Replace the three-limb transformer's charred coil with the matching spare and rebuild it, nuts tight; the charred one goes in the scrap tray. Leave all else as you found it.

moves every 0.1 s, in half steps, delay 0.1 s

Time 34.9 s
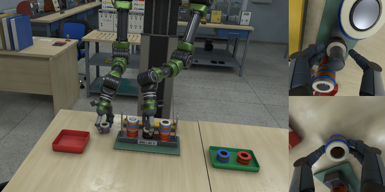C525 R458675536501600500546500589051t500466645i512534647m488534647e472610637 L514660512500600500521500402061t500539645i512462647m488462647e558600601

R502498502t500508499i500493499m500493499 Lt500496500i500504500m500504500
Rt500503500i500498500m500498500 Lt500495500i500505500m500505500
Rt500499500i500501500m500501500 Lt500495500i500505500m500505500
Rt500498500i500502500m500502500 Lt500495500i500505500m500505500
Rt500497500i500503500m500503500 Lt500495500i500501500m500505500
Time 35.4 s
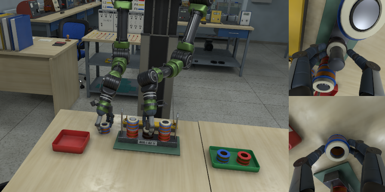C525 R459675536501600500546500589054t500464645i512536647m488535647e472610637 L514659513500600500521500402052t500535645i512466647m488466647e558600601

R500494500t500496500i500504500m500504500 Lt500499500m500501500
R500466502t500494500i500505500m500506500 Lt500496499i500504499m500504499
R500432500 Lt500495499i500505499
R502398502 Lt500494499i500506499m500505499
R502376502 L500492502m500505499
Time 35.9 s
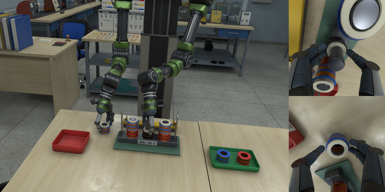C525 R458669535500600500546500589065t500458645i512540647m488540647e472610637 L514659512500600500521500402049t500533645i512466646m488467647e558600601

R506366500 L502464502
R512362498 L502430502i500505499m500505499
R526364491 L504392500t500495499i500505499m500505499
R543370484 L510370500t500494499
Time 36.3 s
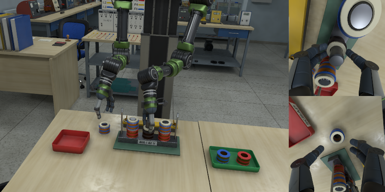C525 R459648535500600500546500589066t500458645i512541647m488541647e472609635 L514653513500600500521500402044t500531645i512469646m488470646e558600601

R569392474500498500500 L534368495500498500500t500493499i500506500m500505500
R595416463 L562382488500496500500t500492498i500506499m500506499
R615444456500496500500 L597416481500492500500t500491498i500507499m500507499
R624466452500494500500 L623450474500490500500t500490498i500508499m500508499
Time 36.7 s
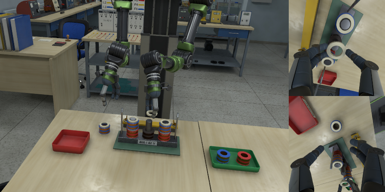C525 R470631530500600500546500589066t500458645i512541647m488541647e474607625 L519633511500600499523499403043t500530645i512469646m488470646e560600599

R628484449 L639478471502488500500
R630494447500494500500 L643490469500488500500
R630500447 L643500469500488500500
R628508449500494500500 L643510471500488498500i500509498m500509498
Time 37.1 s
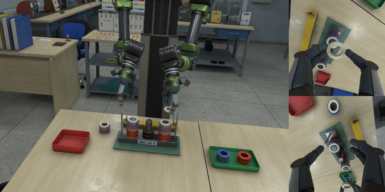C525 R491628522500600500543500590066t500458645i512541647m488541647e481604615 L541629506499600500529500404043t500529645i512469647m488470647e568601599

R617526456 L641524471500488498500
R601550462500496500500 L637538471500488498500
R571574473 L633552471500488500500
R545594484 L627564474500488500500
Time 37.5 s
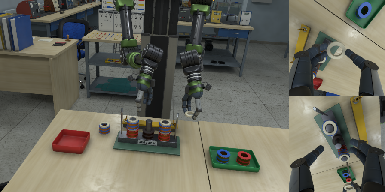C525 R510633514499600501541500591066t500458645i512541647m488541647e488600608 L564633501500600500535500406042t500529645i512470646m488470646e575602598

R522604493 L625570474498488500500
R508610500 L621574476498490498500
R500608502 L621574474498490498500
R498600502 L621574474500490498500
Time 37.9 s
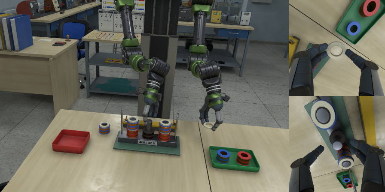C525 R514648512499600501541500591066t500458645i512541647m488541647e489600608 L582643496500600500540500409042t500529645i512470646m488470646e580602598

R498580502 L621574474498490500500
R498558502 L619572476498490500500
R498534502 L605564480498490500500
L585550483
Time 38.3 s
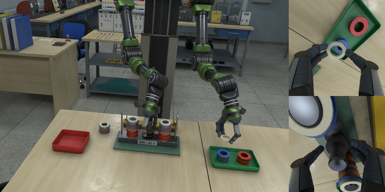C525 R514663512500600501541500591066t500458645i512541647m488541647e488600608 L604657491499600500546501411042t500529645i512470646m488470646e588599593

R498504502 L554530490500494498500
hold
hold
L500498502
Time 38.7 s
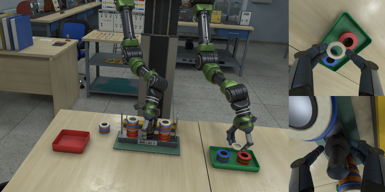C525 R514665512500600500540500591066t500458645i512541647m488541647e488600608 L613663489500600500549501413042t500529645i512470646m488470646e590597590

L498498502498500500500
hold
hold
hold
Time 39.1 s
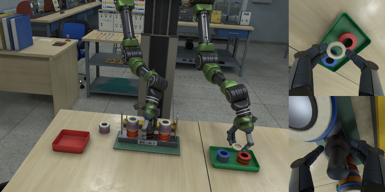C525 R514665512500600500540500591066t500458645i512541647m488541647e488600608 L613663489500600500549500413042t500529645i512470646m488470646e590597590

hold
hold
L496496502
R496498502
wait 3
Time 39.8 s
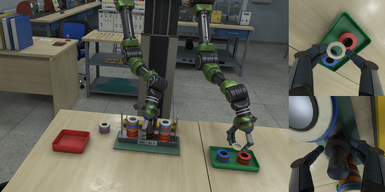C525 R513665512500600500540500591066t500458645i512541647m488541647e488600608 L613662489500600500549500413042t500529645i512470646m488470646e590597590

R498498502500498500500t500504500i500496500m500496500 L514500492
Rt500505500i500495500m500495500 L529504479
Rt500505500 L537508473
R500500502t500505500i500495500m500495500 L533512475
Rt500505500i500495500m500495500 L523514483
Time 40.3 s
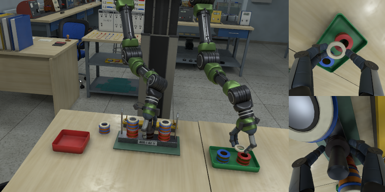C525 R513665512500600500540500592057t500462645i512537647m488537647e488600608 L617664486500600500549500413042t500529645i512470646m488470646e593594585

Rt500505500i500495500m500495500 L514516490
Rt500501500i500499500m500499500 L506518496
R498498502t500504499i500496499m500496499 L502518500
Rt500509498i500493498m500493498
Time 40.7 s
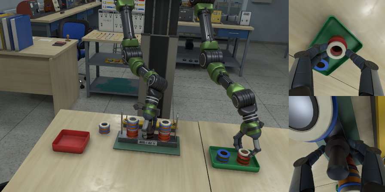C525 R514665512500600500540500592053t500465645i512535647m488535647e488600608 L620667484500600500549500413042t500529645i512470646m488470646e594592582

R498492502t500512498i500491498m500491498 L500506504
R498462502 L500500502
R498426502i500491499
R500388500
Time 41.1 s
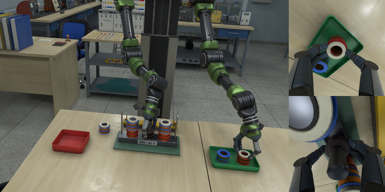C525 R513664513500600501540500592051t500466645i512534646m488534647e488600609 L620668484500600500549500413042t500529645i512470646m488470646e594592582

R498364502m500491499
R494354500
R482354501500502500500
R452370498500506500500
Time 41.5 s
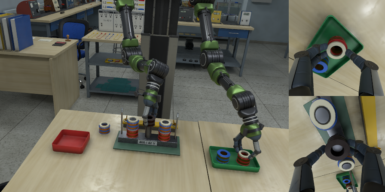C525 R513642512500600500540500592051t500466645i512534647m488534647e488600608 L620668484500600500549500413042t500530645i512470646m488470646e594592582

R420394495500508500500
R388430492500512500500
R368460491500512500500
R356482489500514500500
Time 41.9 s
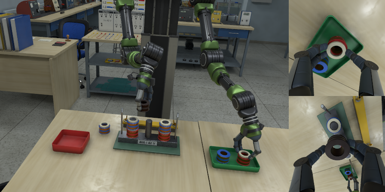C525 R503627511500600500543500590051t500466645i512534647m488534647e486599605 L620668484500600500549500413042t500530645i512470646m488470646e594592582

R354494489500514500500
R354506489500514500500
R356518489500514500500
R362536491500514500500
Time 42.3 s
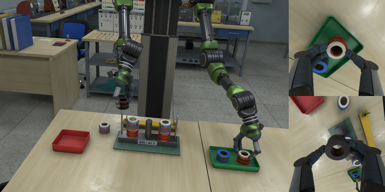C525 R477626509500600500551500586051t500466645i512534647m488534647e476600605 L620668484500600500549500413042t500530645i512470646m488470646e594592582

R368552491500514500500
R376570492500512500500
R382580492500512502500
R386588492498510502500
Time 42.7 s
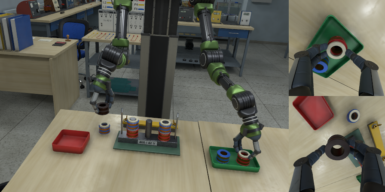C525 R456635507501600501557499582051t500466645i512534647m488534647e469600605 L620668484500600500549500413042t500530645i512470646m488470646e594592582

R388590492498510502500
R388590492498510500500
R392588494498510500500
R404578493498510500500
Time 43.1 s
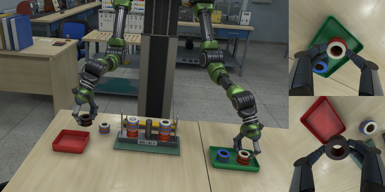C525 R437650505500600500562499579051t500466645i512534647m488534647e463599603 L620668484500600500549500413042t500530645i512470646m488470646e594592582

R424562495
R452538498500506502500
R476516501
hold
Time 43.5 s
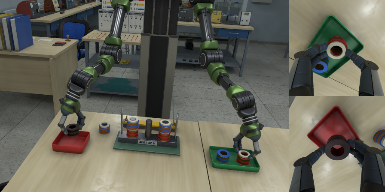C525 R426660504501600500565499576051t500466645i512534647m488534647e460597601 L620668484500600500549500413042t500530645i512470646m488470646e594592582

hold
hold
hold
hold
hold
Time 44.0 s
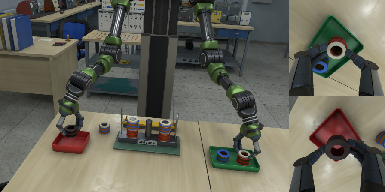C525 R425661504500600500565500576051t500466645i512534647m488534647e459597601 L620668484500600500549500413042t500530645i512470646m488470646e594592582

R502496502 L502498502
hold
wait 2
R500518504 Lt500493499i500507499m500507499
R500542504 Lt500498500i500502500m500502500
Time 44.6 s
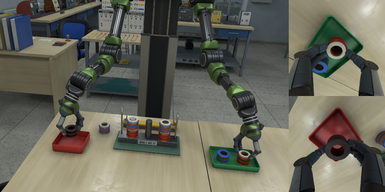C525 R425661504500600500565500576051t500466645i512534647m488534647e459597600 L620668484500600500549500413043t500530645i512470646m488470646e594592582

R500558506 Lt500501500i500499500m500499500
R500560504 Lt500502500i500498500m500498500
R500550502 Lt500503500i500497500m500497500
R500536502 Lt500504500i500496500m500496500
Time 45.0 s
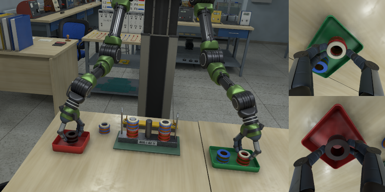C525 R425671504500600501565499576051t500466645i512534647m488534647e459596599 L620668484500600500549500413047t500532645i512468647m488468647e594592582

R500520502 Lt500510500i500491500m500490500
L500498504
hold
L500500504t500503500
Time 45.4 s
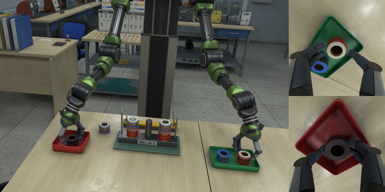C525 R425674504500600500565500576051t500466645i512534647m488534647e459595598 L620668484500600500549500413065t500541645i512460647m488459647e594592582

L500512502
L500524502
L500532502
L500532504
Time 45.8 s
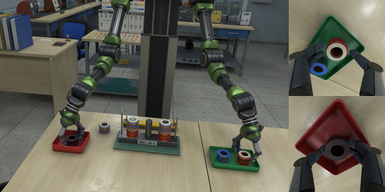C525 R425674504500600500565500576051t500466645i512534647m488534647e459595598 L620672484500600500549500413066t500542645i512459647m488459647e594591581

L500522504
hold
hold
hold
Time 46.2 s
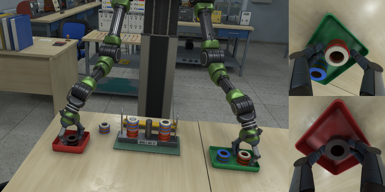C525 R425674504500600501565500576051t500466645i512534647m488534647e459595598 L620675484500600500549500413066t500542645i512459647m488459647e594590580

hold
R500498502498498500500t500506499i500495499m500495499 Lt500495500i500505500m500505500
Rt500501500i500499500m500499500
Rt500498500i500502500m500502500 Lt500495500i500505500m500505500
R500494502500500500500t500497500i500503500m500503500 Lt500495500i500505500m500505500
R500466502t500497500i500504500m500504500 Lt500495500i500505500m500505500
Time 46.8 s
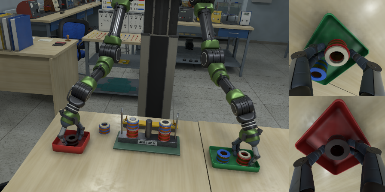C525 R425674504500600500565500576054t500464645i512535647m488535647e459595599 L620675484500600500549500413057t500538645i512464647m488463647e594590580

R502432504t500492500i500508500m500508500 Lt500500501i500505500m500505500
R517406517t500486500i500513500m500514500 Lt500501500i500501500m500501500
R535402535500496500500 Lt500495499i500503499m500503499
R562432560500488500500 Lt500490498i500505499m500505499
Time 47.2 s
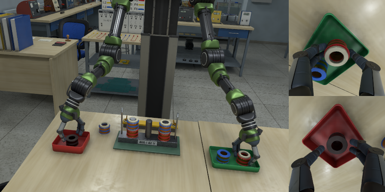C525 R425666505500600500565500576069t500457646i512543647m488542647e460597601 L620675484500600500549500413053t500537646i512467647m488466647e594590580

R583470579500482498500 L500492502t500487498i500507499m500508499
R595504593502480498500 L500464502t500488498i500508499
R599522597502480498500i500501500 L500430502t500488498i500509499m500509499
R600528599502480500500 L500392500t500489498m500510498
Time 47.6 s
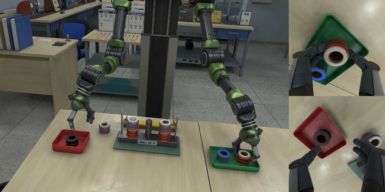C525 R439659517500600500558500582083t500449645i512549647m488550647e467606619 L620673484500600500549500413050t500534645i512467647m488466647e594591582

R597528597500480500500 L498366502
R585524585500482500500 L488358506
R568520570500486498500 L474358509
R542512545 L449372516502504500500
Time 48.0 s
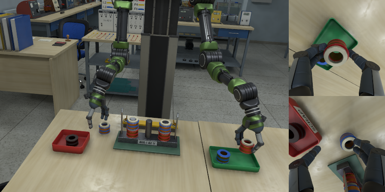C525 R453663530499600500550500587084t500449645i512550647m488550647e471609632 L620655484500600499549499413050t500534645i512467647m488466647e593594585

R521506523 L425388521502506500500
R506502508 L397416528502510500500
L381438534500510500500
R498500502500500500500 L369456537500512500500
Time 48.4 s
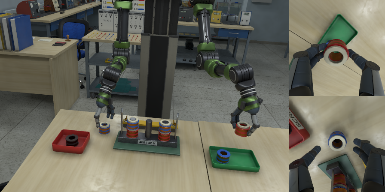C525 R458665536500600500547500588084t500449645i512550647m488550647e472610638 L607636487500600500546500411050t500534645i512467647m488466647e587597588

L367464539500512500500
L365468539500510500500
L367470539502510500500
L365470537500510502500
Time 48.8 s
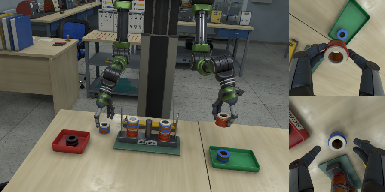C525 R458665536500600500547500588084t500449645i512550647m488550647e472610638 L586631493501600499540499408050t500534645i512467647m488466647e580599593

L365472539500512502500
L365474539500512502500
L365476539500512500500
L365482539502510500500
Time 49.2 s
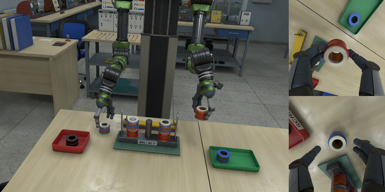C525 R458665536500600500547500588084t500449645i512550647m488550647e472610638 L564627499500600499534499406050t500534645i512467647m488466647e573600596

L363488539500510500500
L363494539500510502500
L363496539500512502500
L365500539500512502500
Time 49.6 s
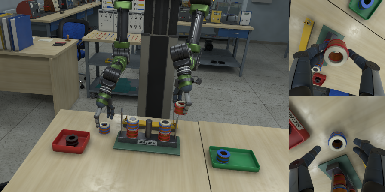C525 R458665536500600500547500588084t500449645i512550647m488550647e472610638 L542625505500600500529499404050t500534645i512467647m488466647e566600598

L367506539500512500500
L379532536500510500500
L397556532500508500500
L429572521
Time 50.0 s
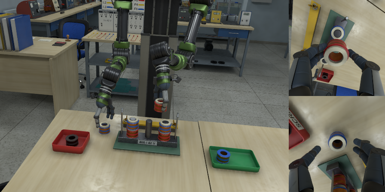C525 R458665536500600500547500588084t500449645i512550647m488550647e472610638 L523627510500600500523499403050t500534645i512467647m488466647e560599598

R502498502 L460572513
L486550506
L496526504
hold
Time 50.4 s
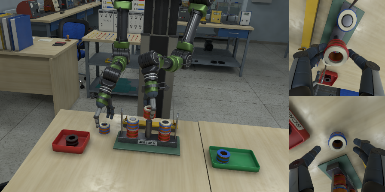C525 R458665536500600500547500588084t500449645i512550647m488550647e472610638 L513639512501600500521500402050t500534645i512467647m488466647e557599600

hold
hold
hold
R502520502t500505500i500495500m500496500 L504510502
R502542502 L504522502
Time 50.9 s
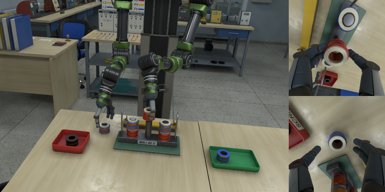C525 R458665536500600500547500588084t500449645i512550647m488550647e472610638 L513640512500600500521500402050t500534645i512467647m488466647e558599601

R502558504t500505500m500496500 L504532502
R502556502t500505500i500495500m500496500 L502536502
R502540502t500505500i500495500m500496500 L502544502
Rt500505500i500495500m500496500 L502554502
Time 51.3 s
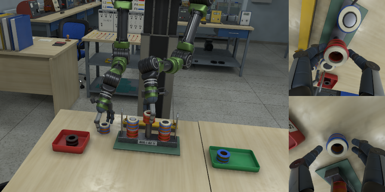C525 R458673536500600500547500588072t500455645i512544647m488545647e472610637 L514645512500600500521500402050t500534645i512467647m488466647e558600601

Rt500505500i500495500m500495500 L502560502
Rt500505500i500495500m500495500 L502562502
Rt500505500i500495500m500495500 L500562502
Rt500505500i500495500m500495500 L500558502
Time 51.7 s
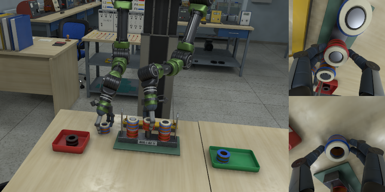C525 R458675536500600500547500588061t500461645i512538647m488540647e472610637 L514656512500600500521500402050t500534645i512467647m488466647e558600602

Rt500505500i500495500m500495500 L500550502
Rt500505500i500495500m500495500 L500538502
Rt500499500i500499500m500495500 L502522502
Rt500499500m500495500
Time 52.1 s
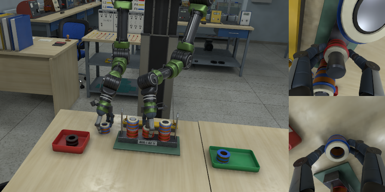C525 R458675536500600500547500588053t500465646i512535647m488535647e472610637 L514664512500600500521500402050t500534645i512467647m488466647e558600601

Rt500503499i500498499m500498499
R500492502t500509499i500494499m500496499
R500464500t500513498i500491499m500493499
R502428500t500513498i500491499m500492499
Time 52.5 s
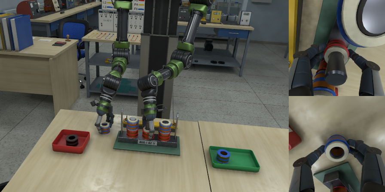C525 R458675536500600500547500588052t500465645i512534647m488534647e472610637 L514665512500600500521500402050t500534645i512467647m488466647e558600601

R506392496i500490498m500491498
R512370492500498500500m500490498
R517358485
R521354479500496500500
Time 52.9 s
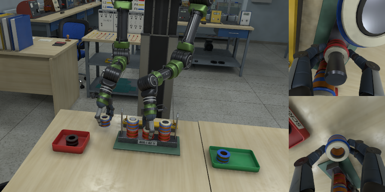C525 R459662535500600500546500589050t500466645i512534647m488534647e472610637 L514665512500600500521500402050t500534645i512467647m488466647e558600601

R525354477500496500500
R527360477
R525376479500496500500
R521400483
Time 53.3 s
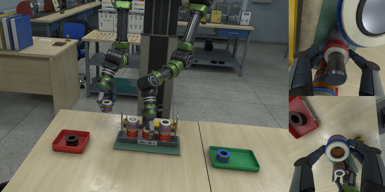C525 R463636531500600500545500590050t500466645i512534647m488534647e472608628 L514665512500600500521500402050t500534645i512467647m488466647e558600601

R514434490
hold
hold
hold
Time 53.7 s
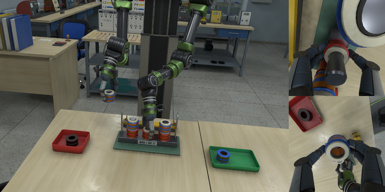C525 R465626529500600500544500590050t500466645i512534647m488534647e472607623 L514665512500600500521500402050t500534645i512467647m488466647e558600601

hold
L500498502t500492499i500507499m500507499
Lt500497500i500502500m500502500
Lt500501500i500499500m500499500
L500492502t500502500i500498500m500498500
